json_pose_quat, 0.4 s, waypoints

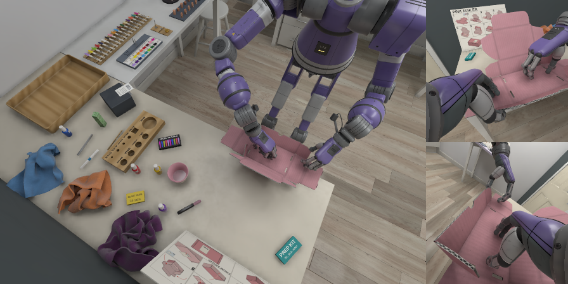R 471 -30 797, 1 0 -100, 9 100 0, 53, tips 15 13 124, 24 81 125, 6 82 125, -10 40 66. L 409 142 809, 0 -44 -90, -100 0 0, 38, tips 15 -22 124, 21 -74 125, 4 -77 125, -12 -76 122. Base. Camera 958 24 1700, -41 -26 -88, -51 86 -2
{"right": {"position": [0.471, -0.030, 0.797], "rotation": [0.004, 0.046, 0.999, 0.001], "gripper": 0.053, "thumb": [0.015, 0.013, 0.124], "index": [0.024, 0.081, 0.125], "middle": [0.006, 0.082, 0.125], "ring": [-0.010, 0.040, 0.066]}, "left": {"position": [0.409, 0.142, 0.809], "rotation": [0.160, 0.688, -0.690, 0.157], "gripper": 0.038, "thumb": [0.015, -0.022, 0.124], "index": [0.021, -0.074, 0.125], "middle": [0.004, -0.077, 0.125], "ring": [-0.012, -0.076, 0.122]}, "base": [0.000, 0.000, 0.000]}

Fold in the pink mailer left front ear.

{"right": {"position": [0.468, -0.033, 0.787], "rotation": [-0.002, 0.047, 0.999, 0.000], "gripper": 0.059, "thumb": [0.017, 0.009, 0.125], "index": [0.024, 0.080, 0.125], "middle": [0.006, 0.083, 0.126]}, "left": {"position": [0.452, 0.123, 0.808], "rotation": [0.157, 0.685, -0.694, 0.157], "gripper": 0.043, "thumb": [0.014, -0.017, 0.125], "middle": [0.004, -0.075, 0.126], "ring": [-0.012, -0.076, 0.121]}, "base": [0.000, 0.001, 0.001]}
